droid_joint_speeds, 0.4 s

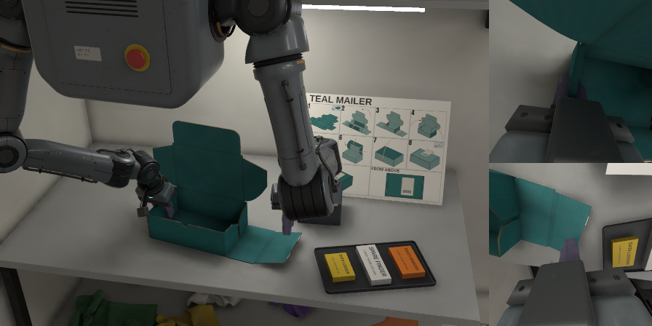R joints -17 16 -4 98 -63 -68 50, 265 -224 79, -2 10 -99, 34 -93 -10, 0. L joints -15 20 -40 91 13 -47 28, 315 142 30, 39 -4 -92, -9 -100 0, 13. Torso joints 668. Base. Camera -949 -537 994, 82 28 -50, 31 -95 -3

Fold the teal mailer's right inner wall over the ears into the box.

[-0.11, -0.06, 0.25, -0.31, 0.53, 0.31, 0.19, 1.00, 0.00, 0.00, 0.00, 0.00, 0.00, 0.00, 0.00, 1.00, 0.000, 0.000, 0.000, 0.000]
